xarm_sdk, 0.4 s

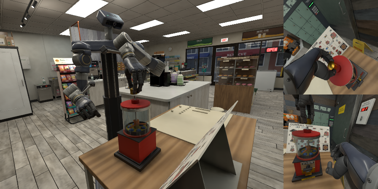R 536 -150 1086, 35 55 -76, 92 -6 38, 8, tips 17 31 106, 18 64 108, 7 43 74, -10 40 66, -21 39 59. L 613 -6 1213, -1 1 -100, -99 -17 1, 23, tips 15 -27 124, 24 -66 125, 6 -65 125, -10 -43 56, -22 -42 51. Base. Camera 1130 -170 1314, -91 35 -22, 37 93 -4
right.set_servo_cartesian([536.4, -149.7, 1085.5, 153.4, -32.0, 101.2])
right.set_gripper_position(69)
right.move_thumb(17.4, 30.6, 106.2)
right.move_index(17.9, 63.6, 107.8)
right.move_middle(6.5, 43.1, 74.0)
right.move_ring(-9.7, 40.4, 65.9)
right.move_little(-21.0, 39.5, 59.2)
left.set_servo_cartesian([613.4, -6.3, 1213.4, 179.6, 0.5, -80.3])
left.set_gripper_position(204)
left.move_thumb(15.4, -27.3, 124.2)
left.move_index(23.6, -65.8, 125.3)
left.move_middle(6.1, -64.8, 125.1)
left.move_ring(-10.1, -43.3, 55.7)
left.move_little(-21.8, -41.6, 50.7)
base.move(0.0, 0.0, 0.0)

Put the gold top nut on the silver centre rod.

right.set_servo_cartesian([536.4, -148.5, 1085.8, 153.4, -31.9, 101.2])
right.set_gripper_position(71)
right.move_thumb(18.0, 30.2, 105.9)
right.move_index(17.9, 64.2, 107.7)
right.move_middle(6.5, 43.2, 74.1)
right.move_ring(-9.7, 40.4, 66.1)
right.move_little(-20.8, 39.5, 59.2)
left.set_servo_cartesian([614.4, -4.0, 1212.0, 179.8, 0.0, -80.3])
left.set_gripper_position(72)
left.move_thumb(17.1, -43.1, 120.0)
left.move_index(22.3, -56.4, 123.3)
left.move_middle(6.0, -58.9, 122.9)
left.move_ring(-10.0, -43.0, 55.6)
left.move_little(-21.3, -41.1, 51.6)
base.move(0.0, 0.1, 0.0)
